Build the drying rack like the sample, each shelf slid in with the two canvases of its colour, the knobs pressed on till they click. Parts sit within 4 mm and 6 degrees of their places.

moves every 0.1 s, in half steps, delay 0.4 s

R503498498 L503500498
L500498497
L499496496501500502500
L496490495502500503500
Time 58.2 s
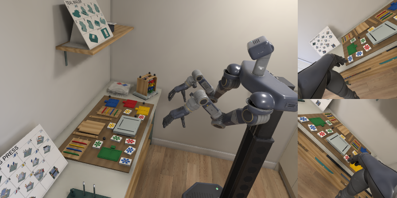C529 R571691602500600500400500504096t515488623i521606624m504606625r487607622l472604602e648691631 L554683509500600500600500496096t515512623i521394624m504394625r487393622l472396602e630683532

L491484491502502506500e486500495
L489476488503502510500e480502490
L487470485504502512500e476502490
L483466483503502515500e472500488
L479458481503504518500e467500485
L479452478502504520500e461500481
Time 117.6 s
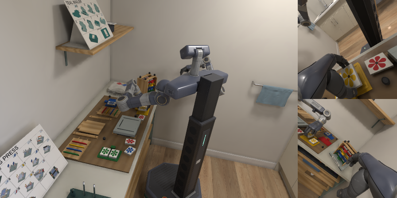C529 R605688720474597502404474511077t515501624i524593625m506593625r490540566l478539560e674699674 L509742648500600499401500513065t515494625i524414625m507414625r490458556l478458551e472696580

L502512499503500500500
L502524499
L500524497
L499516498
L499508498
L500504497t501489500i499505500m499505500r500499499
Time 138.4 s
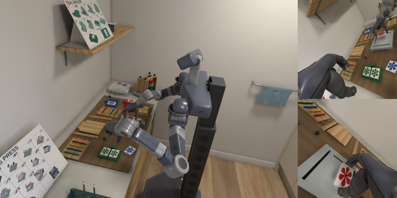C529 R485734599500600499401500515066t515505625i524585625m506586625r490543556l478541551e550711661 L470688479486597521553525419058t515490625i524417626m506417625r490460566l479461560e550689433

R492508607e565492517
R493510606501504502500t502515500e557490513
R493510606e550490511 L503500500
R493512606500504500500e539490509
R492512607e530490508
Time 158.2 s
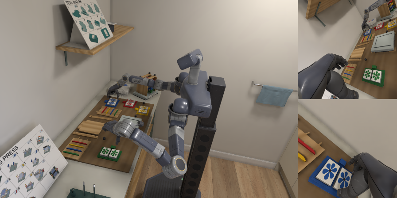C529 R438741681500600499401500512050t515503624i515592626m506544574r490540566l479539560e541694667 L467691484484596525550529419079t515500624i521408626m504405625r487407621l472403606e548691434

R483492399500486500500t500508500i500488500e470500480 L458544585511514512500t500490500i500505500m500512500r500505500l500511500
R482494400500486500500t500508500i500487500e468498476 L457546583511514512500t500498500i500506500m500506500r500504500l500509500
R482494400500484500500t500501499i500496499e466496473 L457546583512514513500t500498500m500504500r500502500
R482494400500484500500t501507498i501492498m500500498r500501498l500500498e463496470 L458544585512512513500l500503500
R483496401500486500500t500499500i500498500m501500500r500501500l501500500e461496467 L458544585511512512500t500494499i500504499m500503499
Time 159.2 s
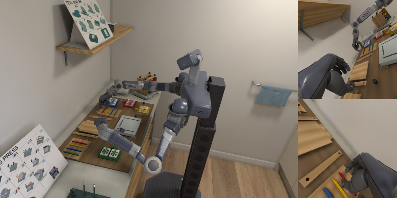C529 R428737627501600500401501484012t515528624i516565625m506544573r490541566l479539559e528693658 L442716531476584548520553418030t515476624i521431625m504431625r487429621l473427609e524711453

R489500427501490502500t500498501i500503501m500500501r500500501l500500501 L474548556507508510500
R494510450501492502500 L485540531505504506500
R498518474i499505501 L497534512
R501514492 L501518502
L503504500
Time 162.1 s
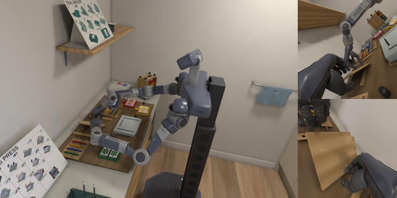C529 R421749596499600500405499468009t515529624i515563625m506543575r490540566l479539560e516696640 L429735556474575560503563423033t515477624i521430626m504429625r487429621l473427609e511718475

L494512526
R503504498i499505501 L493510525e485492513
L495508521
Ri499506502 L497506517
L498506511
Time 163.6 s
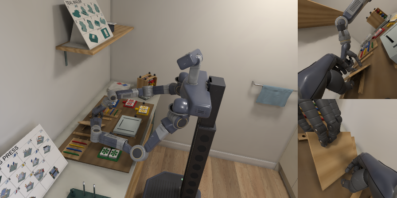C529 R421749596499600500405499468010t515529624i515563625m506543575r490540566l479539560e516696640 L427738566473575560502563422024t515473624i521434626m504433625r487433621l472431609e506717481

Lt500495500i500506500m500505500r500505500l500506500
Ri499508502 Lt500495500i500507500m500505500r500505500l500506500
Lt499500500i500502499m500506500r500505500l500506500
Lm500506500r500505500
Lt501488496i499510497m500502498r500508500l501506500
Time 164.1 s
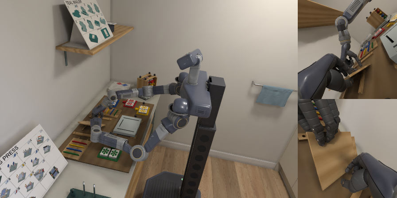C529 R421749596499600500405499468010t515529624i515564625m506544575r490540566l479539560e516696640 L427738566473575560502563422009t515466625i521443626m504441626r487441622l472440610e507717481

Lt504469487i498518494m500505496
Lt507455475i498526488m501510493r501507497
Lt508453472i499528485m501511494r502510495
Ri499508501 Lt508455472
Lt507455473
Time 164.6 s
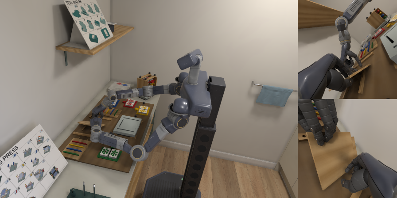C529 R421749596499600500405499468010t515529624i515564625m506543575r490540566l479539560e516696640 L427738566473575561501563423004t515465624i520447626m504446625r487448623l472449610e507717481

hold
Lt507456473
hold
hold
hold
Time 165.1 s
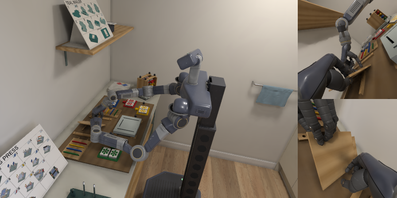C529 R421749596499600500405499468010t515529624i515564625m506543575r490540566l479539560e516696640 L427738566473574562500564424002t515463624i521447626m505446625r486448623l473450610e507718481

Lr503511494
hold
hold
hold
Lr501510495
hold
hold
Ri499508502
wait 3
R503494498
R503480498
R500464497
R502452503i501496499e491472509 Lt507457474m500510495r502511494
R509442513i501494498
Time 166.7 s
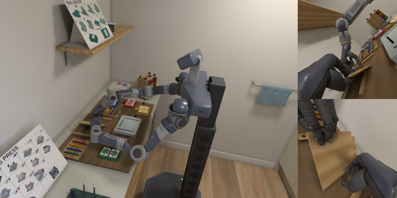C529 R422748596499600500405499468010t515529624i515565626m506543575r490540566l479539560e516696640 L427737566473573562500565424002t515463624i521447626m505446625r487447622l473450610e507718481

R520442528i501494499 L500502500
R542446544497496502500i500497499 L501488504
R564452555496494505500 L501468512
R578456560496494505500 L503440518
R582456562496494505500e571508567 L507416520
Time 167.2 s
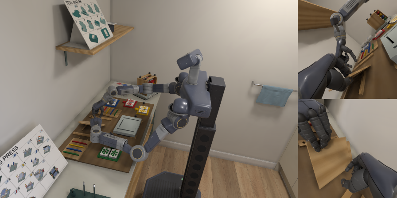C529 R423737598500600500405500468011t515529624i515566626m506544575r490540566l479539560e516691643 L427738566473573562500565424002t515463624i521446626m505446625r487447622l473450610e507718481

R581458560496492505500e571504560 L507404513
R581458560498492504500e572506552 L505408506t505459475i497530484r501507496
R581458560498492504500e573510543 L504426502
R579458561496492505500e577508538 L504444502t503462477i497533482
R578458560496494505500e578508532 L503470500
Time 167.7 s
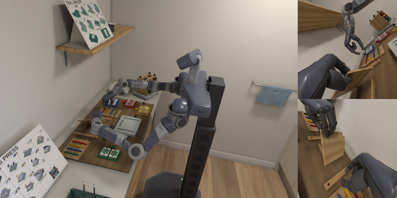C529 R442723614494600497408493463010t515529625i515564625m506543575r490540566l479539560e535693664 L427721570473575561501563423000t517460623i521445627m505447624r488452620l473450610e503712478

R580458558496494505500e578508525
R581458560496492505500e577506521 L502498499
R579458561496492505500 Lt501463478i496534482
R579458561496492505500
R578458560496492505500
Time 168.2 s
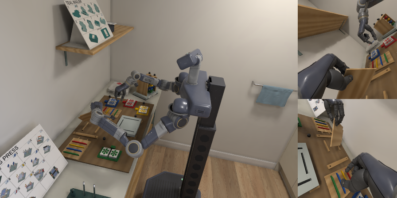C529 R461713629489599494410488458010t515529625i515564625m506543575r490540566l479539560e553695673 L428709571473575560502563422000t519459623i521444627m505447624r487452619l473450610e500706476

R578458560496492505500
R578456560496494505500e560496501
R579456561496494505500e557492500
R578458560498492504500e550494498
R570462553498492504500e540494498 Lt500463478i496534481r502505498
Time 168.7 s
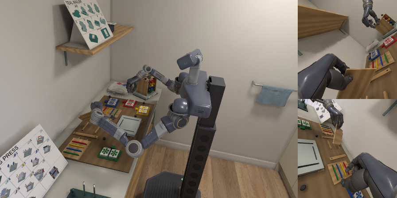C529 R484701647483598490415481452010t515529625i515564625m506543575r490540566l479539560e577698676 L428709571473575560502563422000t519459623i522444627m505447624r487452619l473450610e500706476

R560466545498494504500e533492498
R546474536497496502500
R532482524498498501500
R517490510
Lt499463478
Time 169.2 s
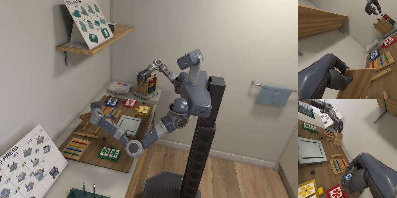C529 R502691661480597487418476448010t515529625i515564625m506543575r490540566l479539560e589697675 L428709571473575560502563422000t518459623i522444627m505447624r488452620l473450610e500706476

hold
hold
hold
hold
L502498496t498463479i496534481
L501498494
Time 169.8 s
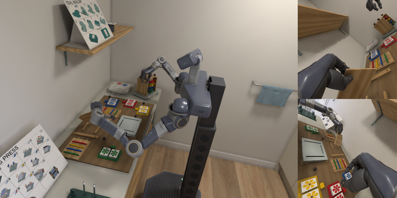C529 R507688666479597486419475447010t515529625i515564625m506543575r490540566l479539560e593696675 L428709571473575560502563422000t518459623i522444627m505447624r489452620l473450610e500706476

hold
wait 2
L519490499506498495500
L539482499515494487500e523518481
L562484497522490476500e542536472
L579488497529488469500e562554473
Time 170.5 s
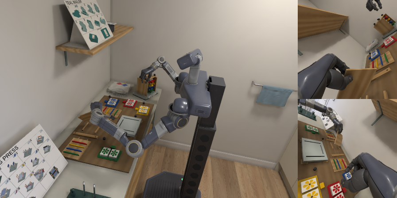C529 R507688666479597486419475447010t515529625i515564625m506543575r490540566l479539560e593696675 L428709570473575560502563422000t518459623i522444627m505447624r489452620l473450610e500706476

R503498498 L590490499534486465500t497463478e576564479
L596490499536486464500e589564487
L597490501537486463500e598564496
L597490501536486461500
L596492499535486463500
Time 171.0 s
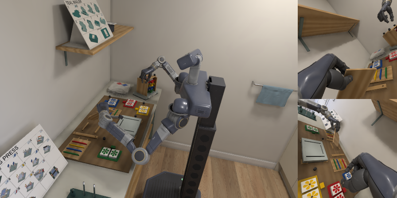C529 R507688666479597486419475447010t515529625i515564625m506543575r490540566l479539560e593696675 L442705571482567572521574436000t518459623i522444627m505447624r489452620l473450610e509714471

L594492501536486464500e624554531
L583490502531488468500e613536529
L570492501526490474500e583508499
L549508499517494483500e553494481
L528524497509498489500t496464479i496535480m499508496e533494484
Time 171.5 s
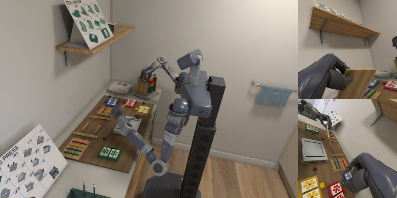C529 R507688666479597486419475447010t515529625i515564625m506543575r490540566l479539560e593696675 L469702572490544589556577468000t517459623i522444627m505447624r489452620l473450610e537731471

L512520499504500495500e517496493
hold
L503502498
hold
hold
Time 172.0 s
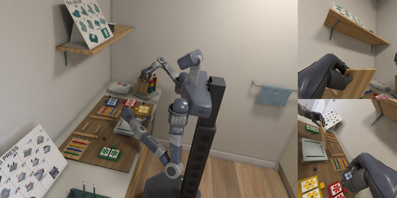C529 R507688666479597486419475447010t515529625i515564625m506543575r490540566l479539560e592696675 L482703573489529595571569487000t517460623i521444627m503447624r489451620l473450610e559735472

L502524496502502496500e511502502
L501546494504502495500e521502505
L499540496
L502520499502500499500
L503510498
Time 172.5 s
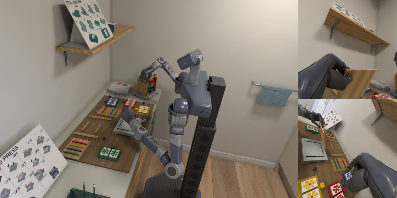C529 R507688666479597486419475447010t515529625i515564625m506543575r490540566l479539560e593696675 L482704573490529595571569486000t517460623i521444627m503447624r489451621l473450610e559734471

L502510496
L498508497499500498500
L490504497498500494500
L479500498497500482500
L467492499496500474500e418470446
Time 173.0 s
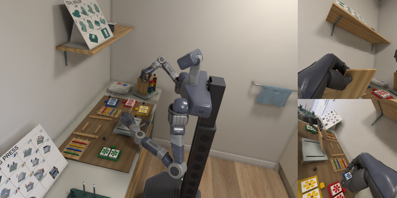C529 R507688666479597486419475447010t515529625i515564625m506543575r490540566l479539560e593696675 L482712572491528596573567487000t517460623i521444627m503447624r489451621l473450610e563735473

L464490501494500472500e397452434
L466488505495500476500e404450446
L469488505498500480500e431468476
L467488506495498476500e464504519
L463492507493498473500e477526546
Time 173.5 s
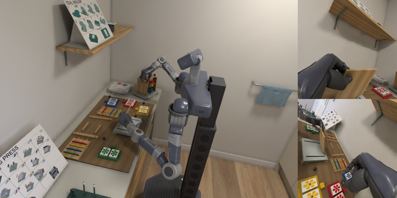C529 R508688666479597486419475447010t515529625i515564625m506543575r490540566l479539560e592696675 L476712573497533594583553484000t517460623i521445627m503447624r489450621l473450610e548729463

L468500511490498475500e474522546
L481506514488498484500
L490504510491498491500
hold
hold
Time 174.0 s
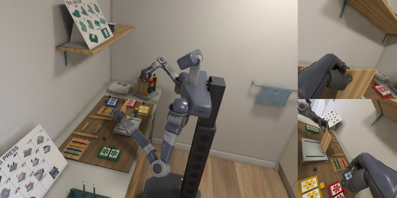C529 R508688666479597486419475447010t515529625i515564625m506543575r490540566l479539560e593696675 L467711575505539592593533481000t516460623i521444627m503447624r489451621l473450610e535728467

L502498496
hold
L502504503498500501500
L503508510494500502500
L503510508
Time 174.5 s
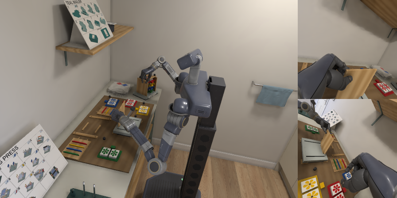C529 R507688666479597486419475447010t515529625i515564625m506543575r490540566l479539560e593696675 L466712577506542590594528481000t516460623i521445627m503447624r489451621l473450610e533729469

L502510503497500502500i496536479m502508496r500506497
L503506500
L503502500
hold
hold
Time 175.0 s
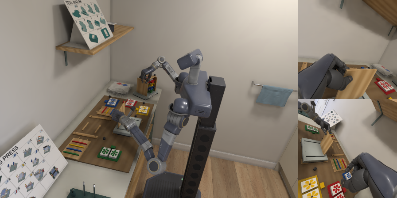C529 R507688666479597486419475447010t515529625i515564625m506543575r490540566l479539560e593696675 L466714578505546589594528480000t516460623i521445627m503447624r488451621l473450610e532730471

L502500499500500500500t498469483i497530484m500506497
Lt498486495i499514495m500503499r501502499
Lt500501500i500499500m500499500r500499500
Lt500502500i500498500m500498500r500498500l500498500
Lt499503500i499497500m500497500r500497500l500496500
Lt499503500i500497500m500496500r500496500l500495500
Lt499510500i500486499m500490500r500491500l500484500
Lt499509500i500490498m500490500r500486501
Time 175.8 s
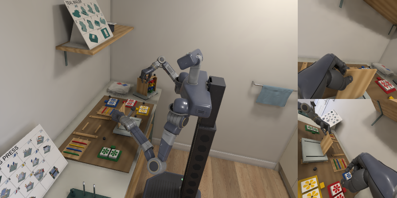C529 R507688666479597486419475447010t515529625i515564625m506543575r490540566l479539560e593696675 L466714579505546589594528480002t517461624i522443627m505446625r487450621l473450610e532730471

Li500495498r500489501l500493500
Lr500493501l500495499
Lt499501501i500502500r500497500
Lt499501501
hold
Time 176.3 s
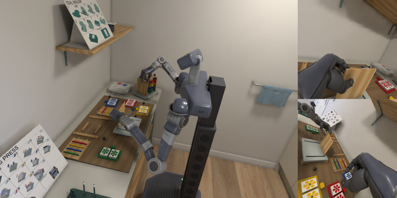C529 R507688666479597486419475447010t515529625i515564625m506543575r490540566l479539560e593696675 L466715579505546589594528480023t516471624i521431626m505435625r487437621l473434610e533730471

hold
L501492484
L499484468m499500500
L499478454
L500474448
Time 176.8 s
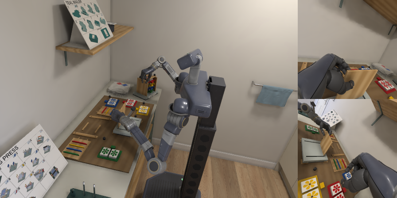C529 R507688666479597486419475447010t515529625i515564625m506543575r490540566l479539560e593696675 L466715579505546589594528480025t515473625i521433625m505434625r487433622l473431609e533730471

L500476456
L500482466e503482473
L501490482e500488483
L501496494
hold
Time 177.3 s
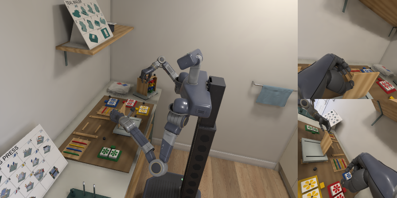C529 R507688666479597486419475447010t515529625i515564625m506543575r490540566l479539560e593696675 L465710569505546589594528480025t515473625i521433625m504434625r487433622l473431609e534727465

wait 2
Lt500504501i499494502m501503498r500501500
Lt500516502i498481503m501516486r501512493l501505499
Lt500529501i496470500m502521470r502523476l504519489
Lt500532498i495470496m502517460r502525457l507531468
Lt500523496m502506467r503512458l504522460
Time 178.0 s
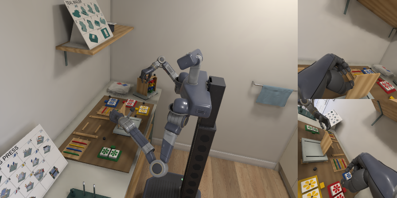C529 R507688666479597486419475447010t515529625i515564625m506543575r490540566l479539560e593696675 L465708566505546589594528480025t515473625i521433625m504434625r487433622l473431609e535724461

Li498491497m500502484r501503475l502507469
Lm500501494r500500489l500499483
Lm500500497r500500494
Ll501500496
hold
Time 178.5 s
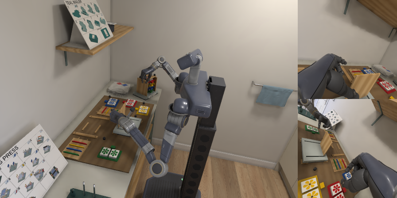C529 R507688666479597486419475447010t515529625i515564625m506543575r490540566l479539560e593696675 L465708566505546589594528480066t515508624i516397625m506457582r491460579l479462578e535724461

hold
L490506490496490495500t500496501i500504501
L474514482493478490500t500485502i500516501
L460520472491466487500t500484499i499518496
L447526464487458482500t500487496i500515492
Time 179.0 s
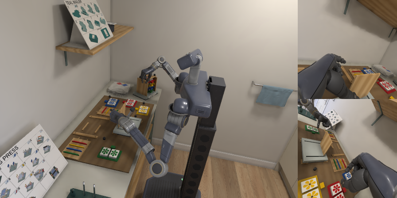C529 R507688666479597486419475447010t515529625i515564625m506543575r490540566l479539560e593696675 L465708566505546589594528480072t515512623i515394623m506456575r490460566l479461560e535724461

L439530460485452479500t500491490i500510487
L436532460485450479500t500490486i500504493
L436534460485448479500t500495491i500503493e460500534
L436532460485448479500t500497496i500501498e444488526
L435532461483448480500t500496500i501505497m500500498r500500499l500500499e433478524
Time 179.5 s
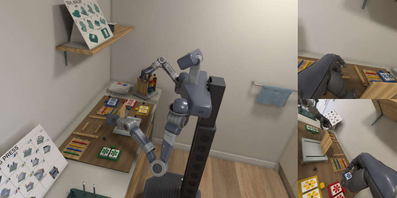C529 R508688666479597486419475447010t515529625i515564625m506543575r490540566l479539560e593696675 L454714559488554583599515504043t515494621i515416618m506456575r490460566l479461560e536729468

L435532461482450479500t500499498i500500499m500500499r499500500l500501500
L435530461485450479500t500497500i500503500l500500499
L434530464485448479500t501494499i501506499m500500497r500500497l500500498
L434530464485448479500t501501499i500499500m500500501r500500501l500500501
L433530462485450479500t500503498l500500501e427446546
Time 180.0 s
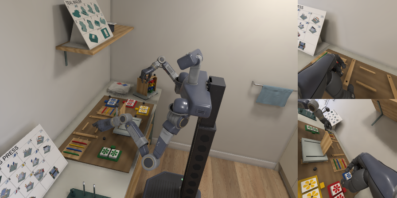C529 R507688666479597486419475447010t515529625i515564625m506543575r490540566l479539560e593696675 L433725547464572559585499553030t515484610i516423609m506456573r490460565l479461559e520727478

L433532462485450479500r500500502
L433530462485450479500
L438530466486456481500
L449528470487462482500
L466530477492474489500
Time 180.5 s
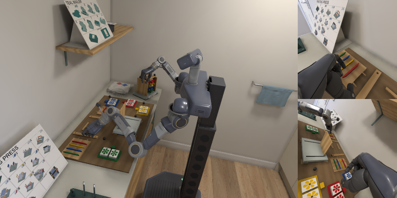C529 R507688666479597486419475447010t515529625i515564625m506543575r490540566l479539560e593696675 L414734536458586529550495587031t515485608i516422609m506457574r490460566l478461560e500714490

L482528486494486495500
L495518489496494498500
L501504494500498500500
hold
L502500499
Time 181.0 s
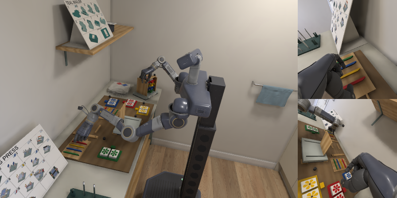C529 R507688666479597486419475447010t515529625i515564625m506543575r490540566l479539560e593696675 L402742529465593508521500598031t515485608i516421609m506456574r490460566l479461560e491702506

hold
L502504499
L500524497
L502544496
L503544498
L502530499
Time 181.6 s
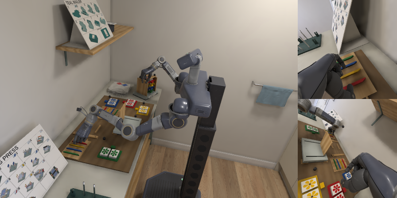C529 R507688666479597486419475447010t515529625i515564625m506543575r490540566l479539560e593696675 L402743528465593508520500598031t515485608i516421609m506456574r490460566l479461560e490702507

L500520497
L502512496
L503506498
hold
Li500499500
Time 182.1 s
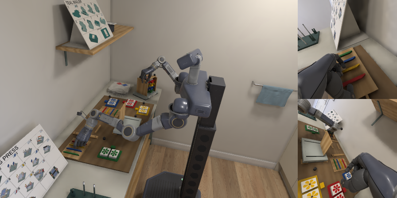C529 R507688666479597486419475447010t515529625i515564625m506543575r490540566l479539560e593696675 L402752528465593508520500598031t515485608i516421609m506456574r490460566l479461560e492704508

Lt500497499i500503499
Lt501495499i501504499
hold
Lt501495499i501506499
Lt500499500i500501500
Lt500493498i501508497m500500498r500500499l500500499
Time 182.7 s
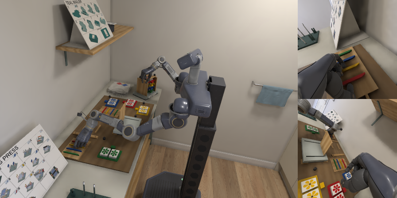C529 R508688666479597486419475447010t515529625i515564625m506543575r490540566l479539560e593696675 L402753529465593507520500598031t516485608i516422609m506456574r490460566l479461560e492704509

Lt501485496i502515494m500500497r500500497l501500497
Lt501479493i503520491m500500497
L502502499500500500500m500500497r500500497l501499497
Lt502478492i504520491m500500497r500500497
Lm500500497r500500497l500500498
Lt501479493m500500497r500500497l500500498
